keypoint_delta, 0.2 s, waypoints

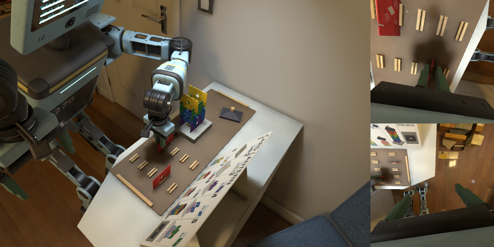R -273 415 264, 0 100 0, -43 0 -90, 110. L -78 700 572, 0 100 0, -77 0 64, 16. Base. Camera 757, 2 72 69, 100 -3 0

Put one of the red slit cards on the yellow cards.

L500500500510500492490500508
